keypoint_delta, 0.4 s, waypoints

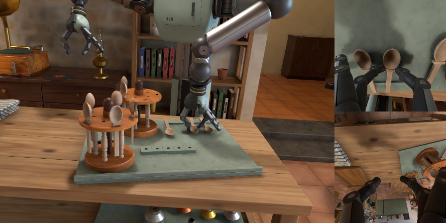R -363 170 1100, 2 90 -43, 100 -2 1, 44, tips 0 -32 144, 23 103 129, 0 30 147, -23 103 129. L 129 418 964, 1 99 16, -100 1 -3, 17, tips 0 19 145, 23 -96 135, 0 -16 146, -23 -97 134. Base. Camera 451, 2 35 94, 100 -6 0

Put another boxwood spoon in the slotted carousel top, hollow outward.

R500500500496500500505500500t500499500i500500500m500500500r500500500 L500481500515499500486500499t500493498i500511507m500511496r500510506 B500500500
